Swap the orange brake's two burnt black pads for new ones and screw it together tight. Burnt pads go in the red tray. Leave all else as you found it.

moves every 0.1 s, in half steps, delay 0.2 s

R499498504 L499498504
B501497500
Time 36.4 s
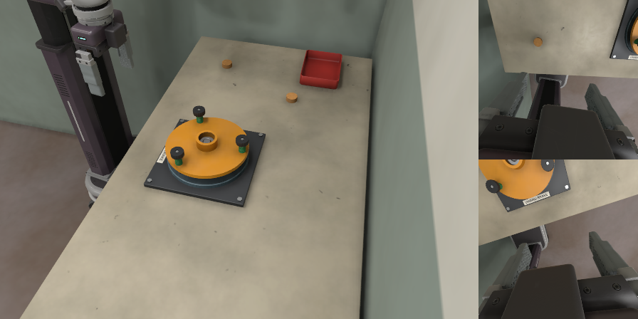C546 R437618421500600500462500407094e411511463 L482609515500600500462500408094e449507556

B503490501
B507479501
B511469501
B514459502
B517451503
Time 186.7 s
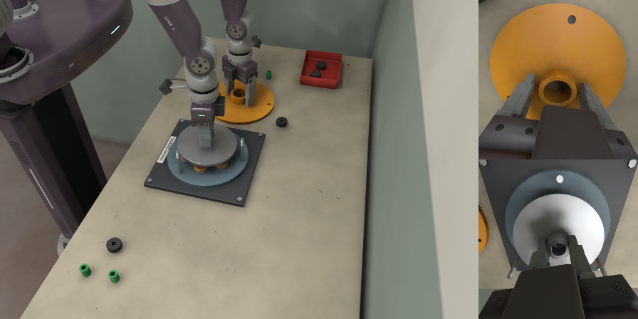C546 R483665425500600500495500400033e446548424 L502680486500600500429500570072e478557492

L496498499500500500490
L496498499500500500490
L496498499500500500490
hold
hold
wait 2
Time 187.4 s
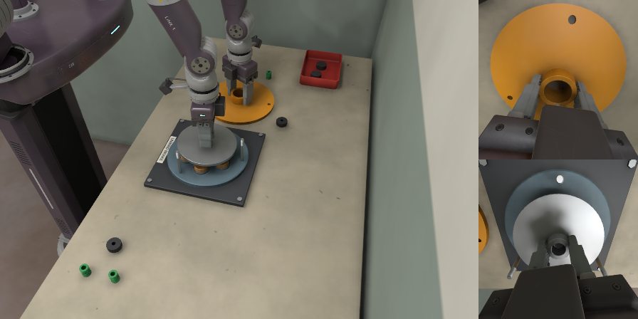C546 R483665425500600500495500400033e446548424 L502679485500600500429500570054e478557492

hold
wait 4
R498508499
R498524499
R498522499
R498510499
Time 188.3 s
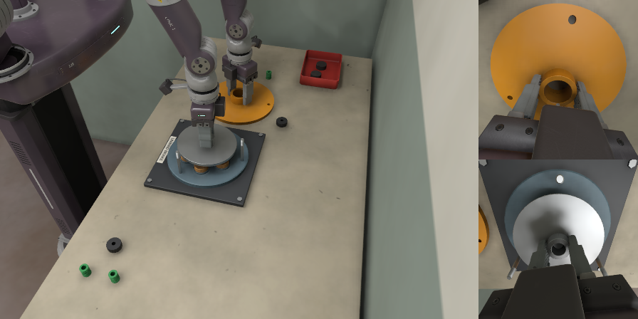C546 R483666425500600500495500400033e446549424 L501679485500600500429500571054e478557492

R498502499
hold
hold
R498508499499500502522
hold
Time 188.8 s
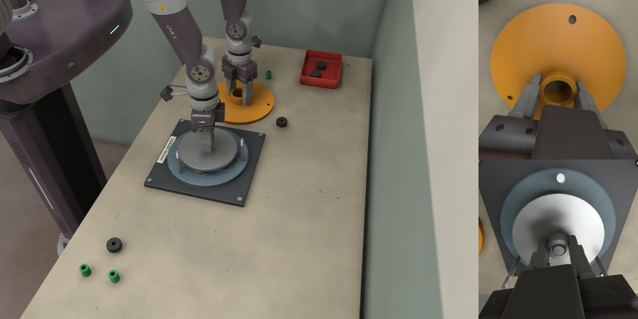C546 R483670425500600500495500400033e448552424 L501679485500600500429500571054e479557492

R496506499
hold
R494480500 L500482500
R496448501 L500452500
R490428485 L498420491
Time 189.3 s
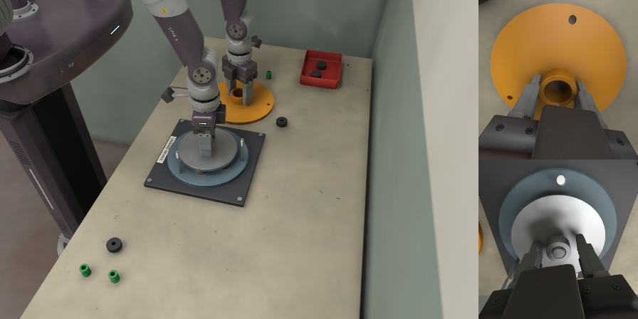C546 R483671425499600500495500400055e448553424 L501679485500600500429500570054e478557492

R473426455 L490394476
R459444426500502500479 L483394456
R449468407 L479406434
R448490398 L473426418
R446500396 L474438408
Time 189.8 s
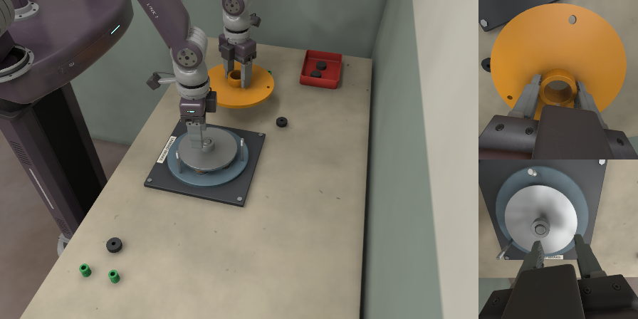C546 R478655415500600500494500400036e441540419 L499659480500600500429499570054e471542491

R446506397 L471450403498502499500
R445510399 L468456400
R445514399 L465464397
R445518399 L465472397
R445522399 L463482394
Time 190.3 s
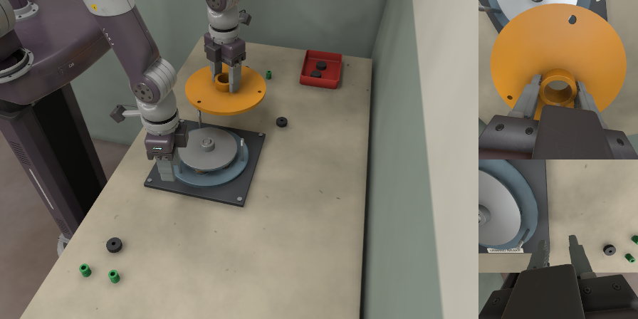C546 R466656391500600500494500400034e434537402 L492648458500600501429499570054e460533480

R447524400 L464490392
R447526400498502499500 L468504401
R447530402 L473522420
R449532407 L481528449
R452534412 L491522479
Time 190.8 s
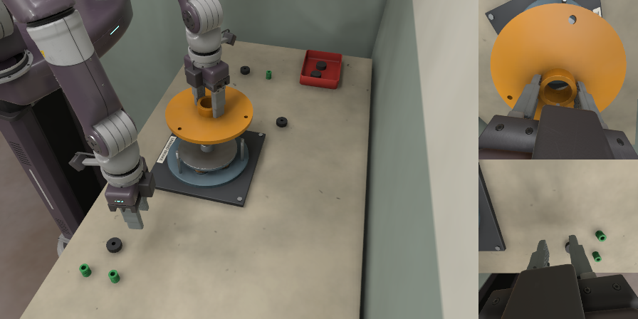C546 R451663362500600501493501400034e428542384 L483647430500600501429499570054e453537466

R459534426 L497508495
R468530445 L499498502
R480520467
R490508485
hold
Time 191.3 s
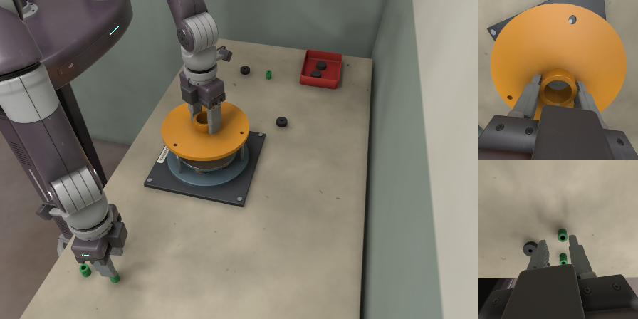C546 R441671343500600500493500400034e421551369 L481652425500600500429500571054e453542461

hold
R499498504
hold
hold
R498498506 L496492505
hold
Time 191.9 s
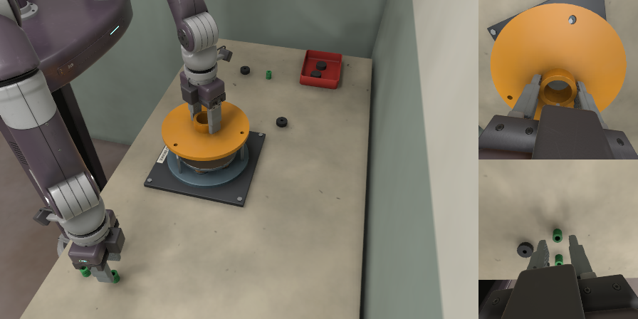C546 R440672342500600500493500400034e421552368 L481652425500600500429500571054e453542461

hold
hold
hold
R498514501 L499500502
R498532501 L501508502
R499542502 L501516502
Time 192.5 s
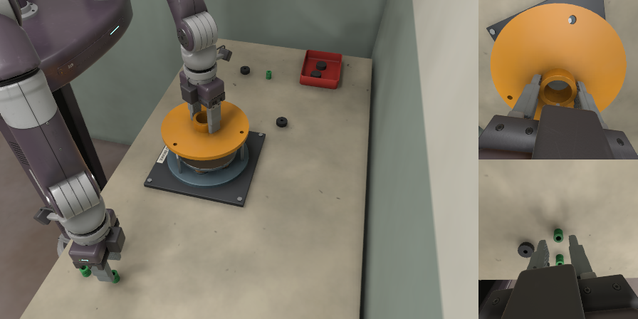C546 R440672342500600500493500400034e421552368 L481652425500600500429500571054e453542461

R499538502 L499518502
R499526504 L497510503
R497512503 L497502503
R497502503
hold
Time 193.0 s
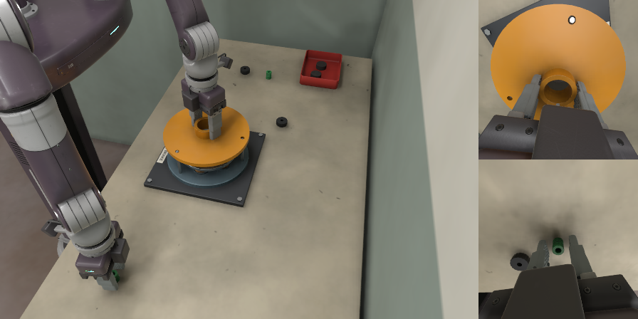C546 R440681342500600500493500400034e423560366 L481657425500600500429500571054e455545459

hold
R499498502500500500466
L499492502
hold
hold
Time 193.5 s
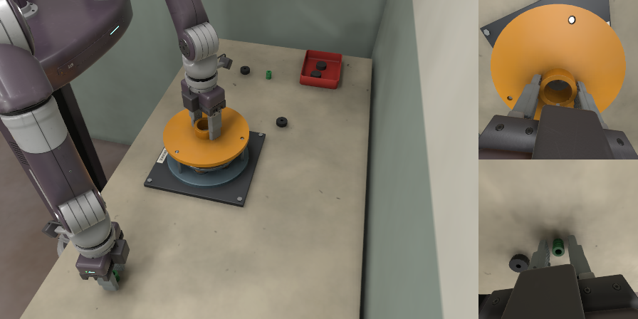C546 R440682342500600500493500400017e423561366 L481657425500600500429500571054e455545459

hold
hold
L499512504
L499532504
L497542503
L498536501
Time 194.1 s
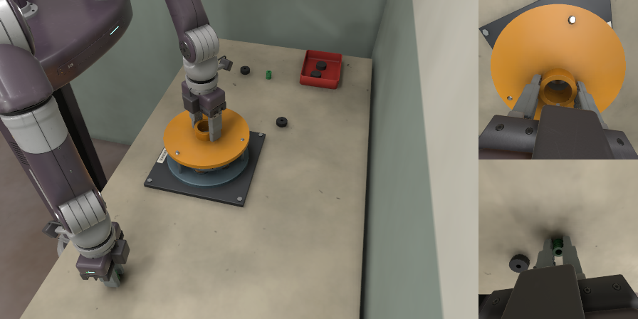C546 R440682342500600500493500400017e423561366 L482660425500600500429500571054e455546459

L498522501
L497510503
L499500504
hold
hold
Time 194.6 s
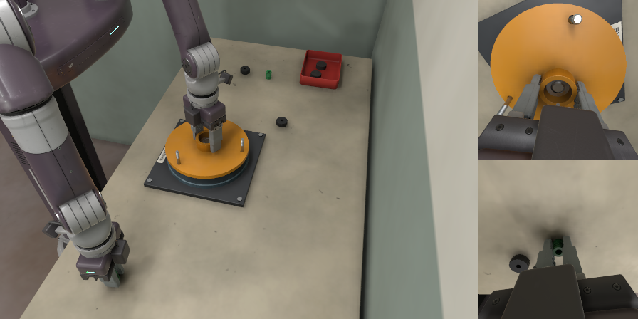C546 R440682342500600500493500400017e423561366 L481667425500600500429500571054e457553457

L499504504500500500518
hold
hold
R499498502
R499496502 L497492503
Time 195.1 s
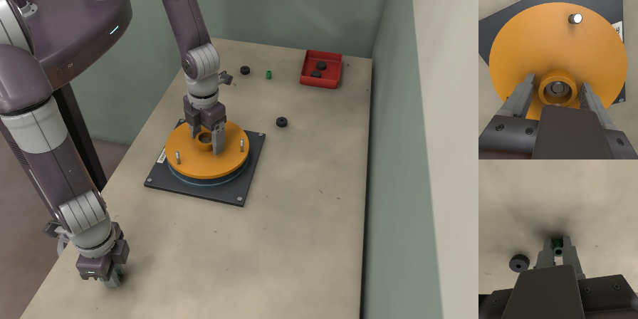C546 R440682342500600500493500400017e423561366 L481668425500600500429500571072e457554456

R499480502 L498464501
R500460506 L502438507500496500500
R513436520 L514436533500484500500
R526422539 L526454563500472500462
R544426558500498500500 L537476583500466500500
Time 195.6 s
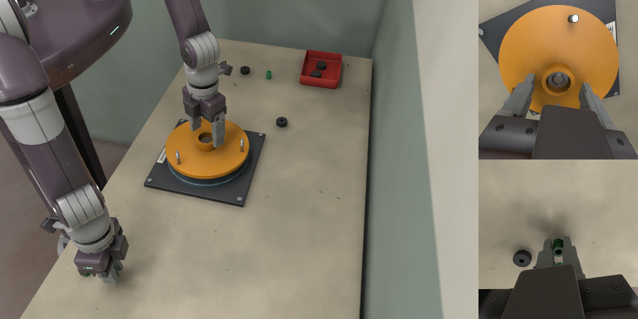C546 R441677343500600500493500400017e422558367 L482660426500600500428500569072e456549458

R555438570 L541490589500464500500
R562450576502498501500 L541500591502462501500
R563460578502498501500 L541504591502462501500
R562466582 L539506590502464499500
R563468584 L538508592501464498500
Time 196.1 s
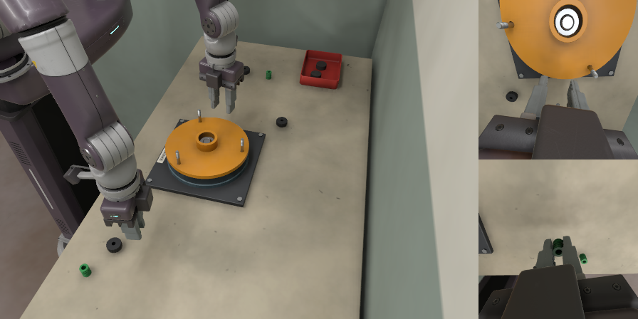C546 R454661358500600499494499400017e427544380 L492656447499600500410500543034e461541471

R565472585502498499500 L538510592500464500500
R567474585 L540512592500462500500
R568478584 L541514591502462499500
R566480583500498500500 L541514591502464499500
R568484584 L539516590502464501500
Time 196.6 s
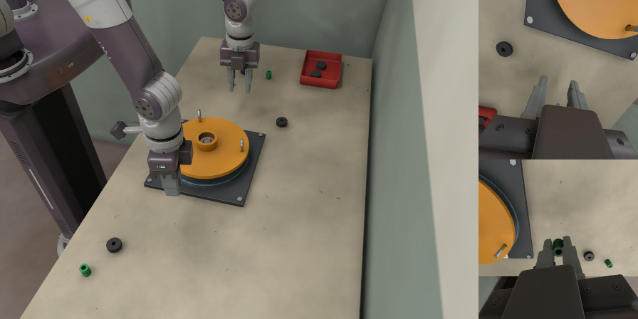C546 R469654377500600499496499400017e434539395 L502658468499600499401500515034e469542484

R567486585502498499500 L539516590500464500500
R567488585502498499500 L538518588501464498500
R565492585 L540520588502462499500
R567496585501498498500 L538522588502462499500
R566502583 L538524586502464499500
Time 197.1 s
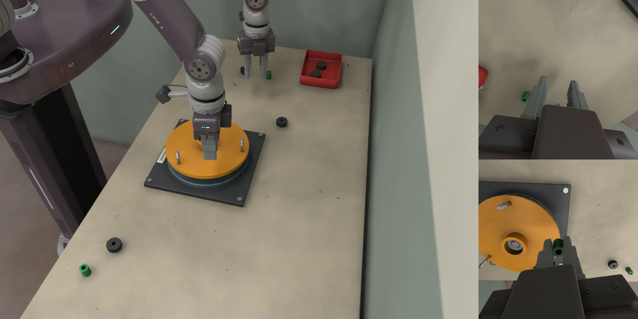C546 R489650401499600499497499400017e442541409 L513663493500600499402499479034e477546498

R558514573501498498500 L535526581502464499500
R546524559 L531526573502464499500
R526524534502498499500 L522522554501462498500
R507520510 L514516537501464498500
L507508519500478500500
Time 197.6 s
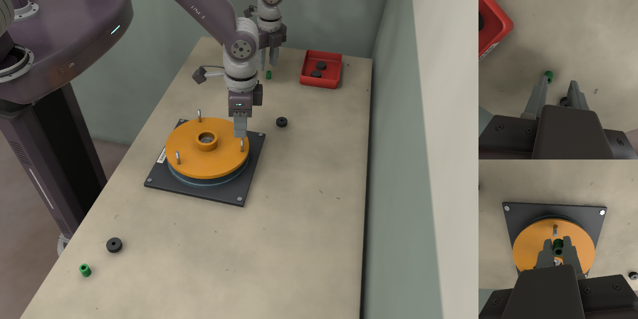C546 R504653419499600499499499400017e450550420 L523670513500600500415500448034e483555511

R497502497
hold
L498498499502500499500
hold
hold
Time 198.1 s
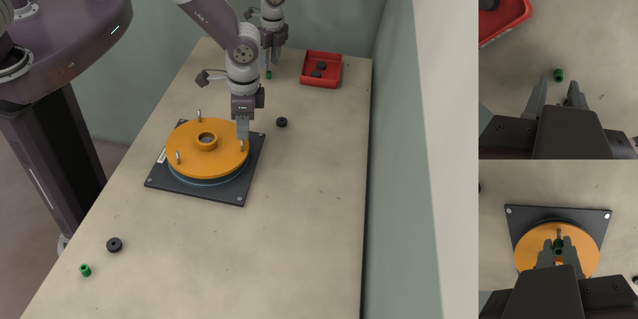C546 R504655420500600500499500400017e451553420 L525672517500600500422499437034e484558515

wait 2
R497498497
R495498496 L497496497
hold
R497498497
hold
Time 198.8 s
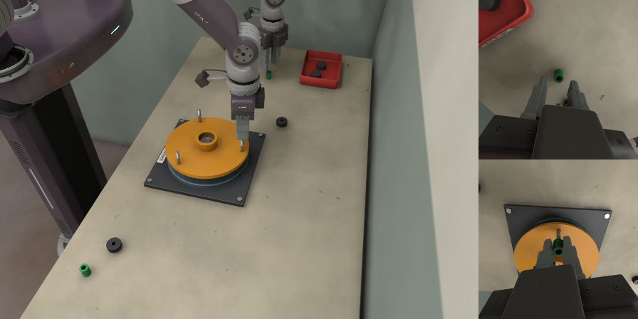C546 R504655420500600500499500400017e451553420 L525672516500600500422500437034e484558514

hold
R498502499 L496516499
R498506499 L496534499
R498514499 L496542499
R498518499 L500536500
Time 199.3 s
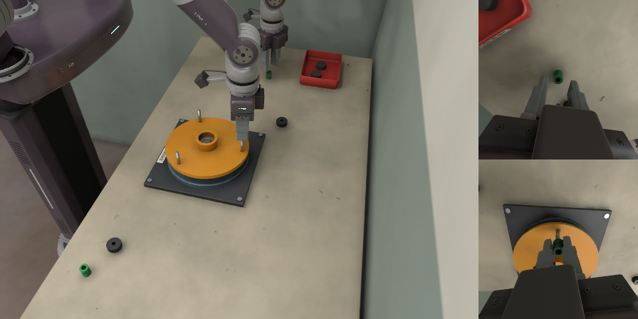C546 R504656419500600500499500400017e451553420 L525674516500600500422500437034e485559514

R498514499 L498526499
L496514499
R496498499
hold
hold
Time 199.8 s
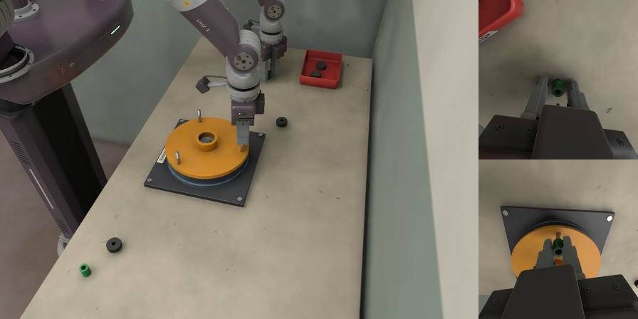C546 R504659419500600500499500400017e452555420 L525682516500600500422500437034e487566514

L499498498500500500466
hold
L498498499
hold
hold
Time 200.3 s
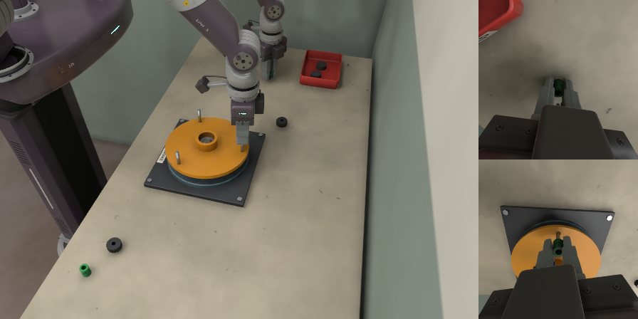C546 R504659419500600500499500400017e452555420 L525682516500600500422500437017e487566514

hold
R498514499
R498530499
R496536499
R497532497
R497524497
R496514499
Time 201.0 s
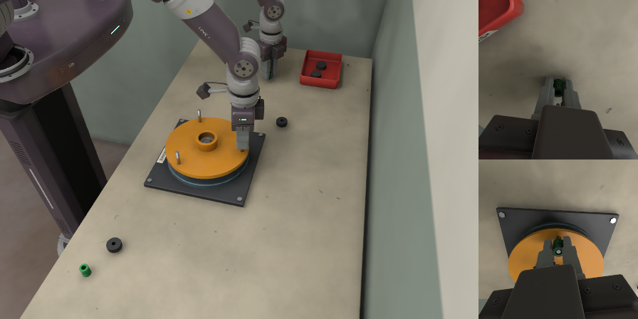C546 R504664419499600500499500400017e454559420 L525682516500600500422500437017e487566514

R498506499
hold
hold
R496502499500500500517
hold
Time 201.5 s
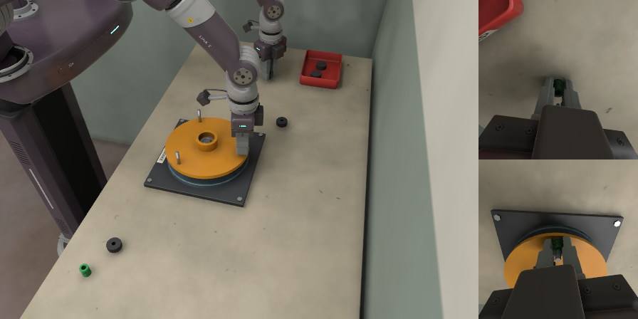C546 R504667419500600500499500400017e454562420 L525682516500600500422500437017e487567514

R498502499
hold
R496494499 L496496499
R496478499 L498480499
R496460499 L497458495
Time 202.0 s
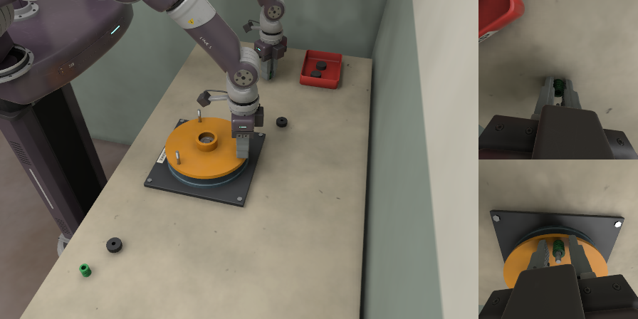C546 R504668419500600500499500400034e454562420 L525682516500600500422500437017e487566514

R498442499 L483432479
R493434494 L468416458
R467442470500502500500 L453416437
R437458443 L443432422
R421478426500504500500 L438444412
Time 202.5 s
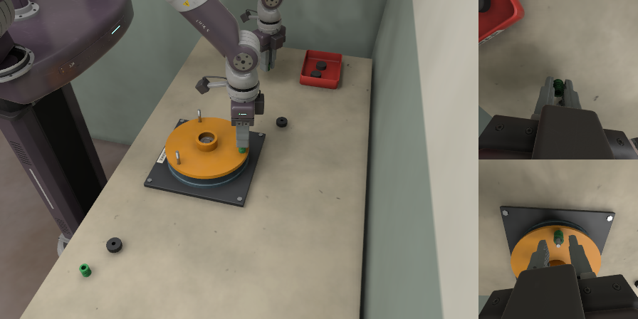C546 R504657419500600500499500400034e452554420 L522670512501600500422501437017e483555511

R416494422 L435454407
R412506421499504502500 L433462406498502501500
R414508422499504502500 L431468406
R414512422499504502500 L432472404
R413514419 L430476403
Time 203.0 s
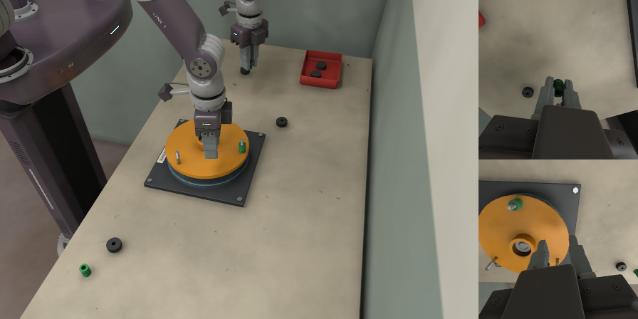C546 R485653402501600500496500400034e442541410 L506656491501600501422501437017e471539498

R413516419498504501500 L430480403
R414518422498504501500 L430484403
R416520422500504500500 L430490401
R416522422500504500500 L432498404
R416524422498504501500 L439510414
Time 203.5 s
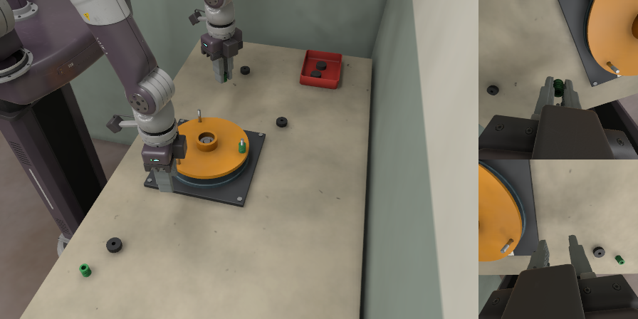C546 R464656381500600500493500400034e433538396 L489650466501600501422501438017e459533483

R416526422498504501500 L449522430
R417528425 L468526460
R419530425498504501500 L487522486
R422532430498504501500
R425534433498504501500 L499502502
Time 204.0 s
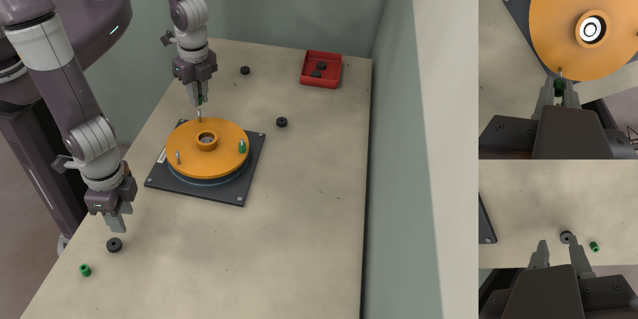C546 R444662363500600501490501401034e423541380 L476653447500600501422501438017e452535471

R440530448
R456524463498504499500
R478514481
R491504495
hold
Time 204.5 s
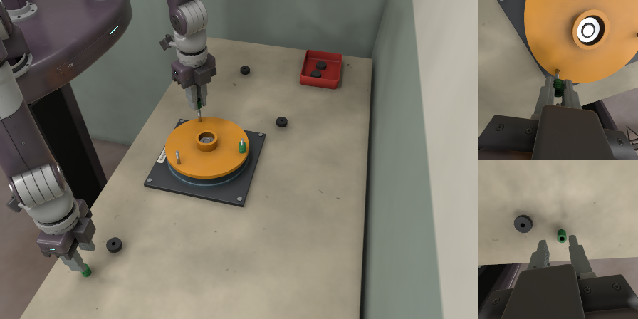C546 R426671346500600500486500401034e413548367 L475655446500600500422500438017e453536470

R499498502499500502500 L499500504
R499498502
hold
hold
hold
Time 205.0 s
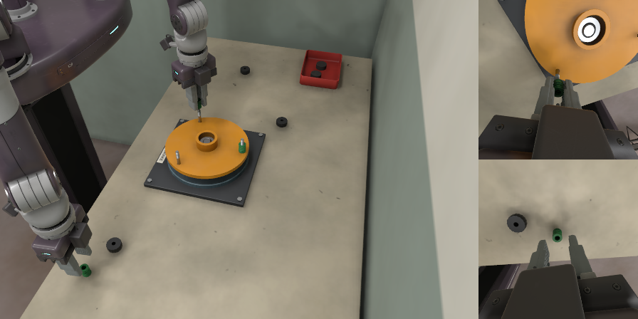C546 R425672345500600500486500401034e413549366 L475655447500600500422500438017e453536470

R499498504 L501498504
R500498506 L500498506
hold
L499500504
hold
hold
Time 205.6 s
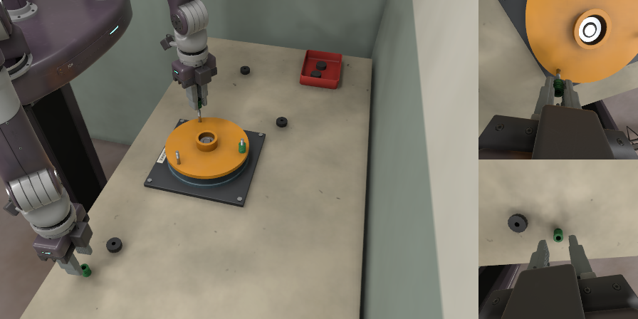C546 R425672345500600500486500401034e413549367 L475655447500600500422500438017e453536470

R499514502 L499502502
R499532502 L499506502
R498542501 L499514502
R498538501 L499518504
R499526502 L499514504
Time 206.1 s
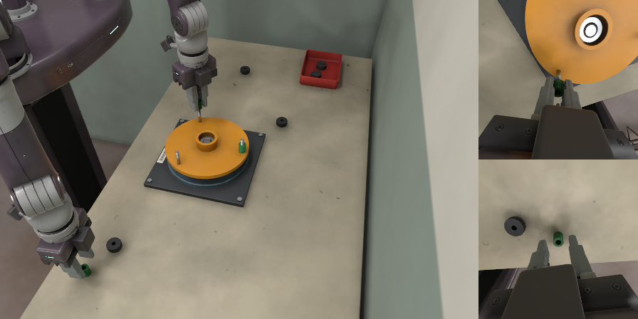C546 R425675345500600500486500401034e414552366 L475656447500600500422500438017e454537470

R499512504
R499504504
hold
hold
R499496502500500500466
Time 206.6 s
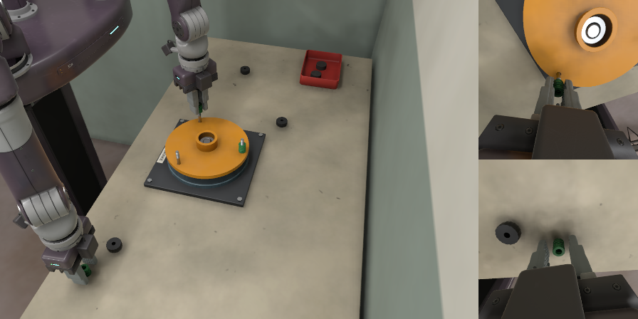C546 R425682345500600500486500401034e415558364 L475659447500600500422500438017e455539469

hold
R499498502
hold
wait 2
L498514501
L498530501
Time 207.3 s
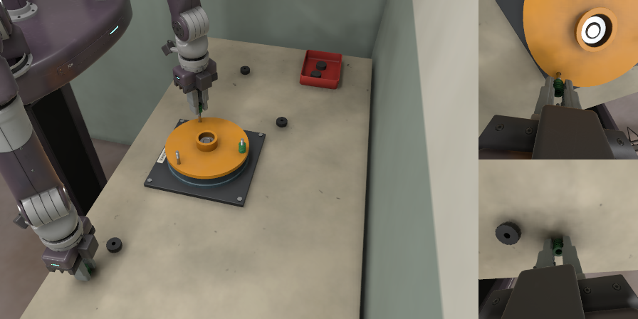C546 R425682345500600500486500401017e415558364 L475659447500600500422500438017e455539469

L499536504
L499532502
L499524502
L499516504
hold
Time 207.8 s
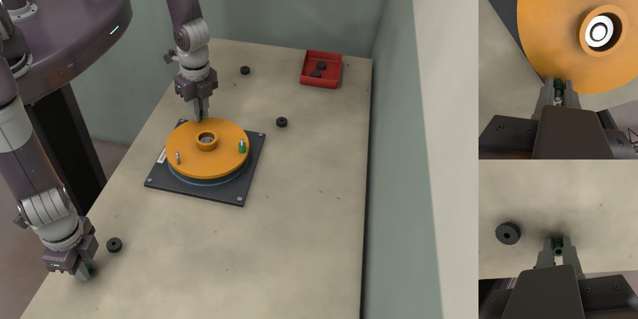C546 R425682345500600500486500401017e415558364 L475666447500600500422500438017e457545467

L497504503
R499498502
hold
L499504504500502500517
hold
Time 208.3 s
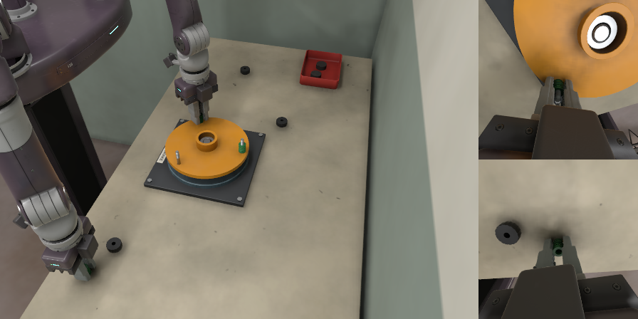C546 R425682345500600500486500401017e415558364 L475667447500600500422500438017e457546466

L499502502500500500500
hold
R499496502 L498494501
R499480502 L497478503
R501460504 L499460504
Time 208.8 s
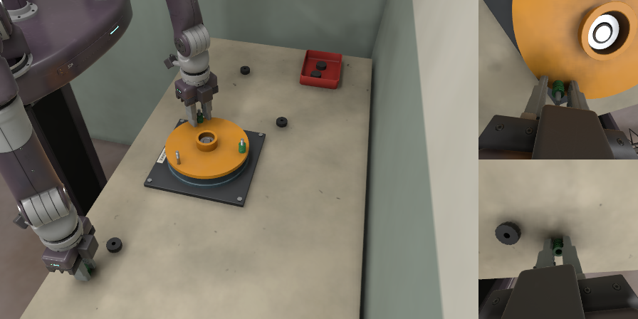C546 R425682345500600500486500401017e415558364 L475668447500600500422500438034e458547466

R509434519 L499442502
R521418537 L502436509500498500513
R534420555 L516442540500488500500
R543434570 L528460577500478500500
R550446581 L537482598499474502500
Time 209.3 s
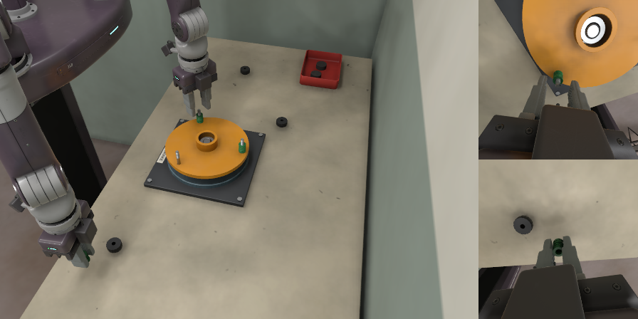C546 R427670349500600499486499401017e414547369 L475657447500600500422500438047e454538470

R555454586 L540500607500472500500
R556460589 L542512609502472501500
R554466588 L540516609502472501500
R556472590 L540520609502472499500
R555476592502498499500 L539524606502472499500
